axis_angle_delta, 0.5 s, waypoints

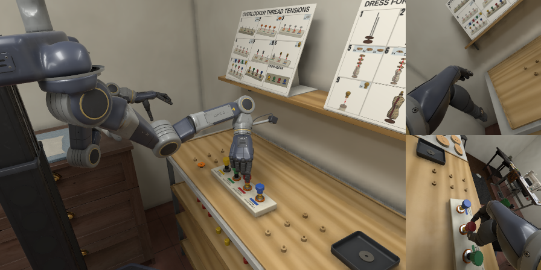R 522 -179 85, 0 -1 -100, -59 -81 1, 12, tips 12 28 124, 16 65 126, 7 45 63, -11 43 56, -22 42 51. L 399 351 201, 50 0 -87, -87 0 -50, 96, tips 15 12 123, 21 -106 124, 4 -106 125, -13 -107 122, -28 -104 102. Base. Camera 93 -819 589, 36 84 -41, 90 -43 -8

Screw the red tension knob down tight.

right position: 0.1 0.1 0.0; rotation: 0.94 0.34 0.02 0.3; gripper: 1.9; thumb: 0.0 -0.5 0.0; index: 0.0 0.6 0.0; middle: 0.0 -0.1 0.0; ring: 0.0 0.0 0.0; little: 0.1 -0.1 0.0
left position: 0.0 0.0 0.0
base: 0.0 0.0 0.0
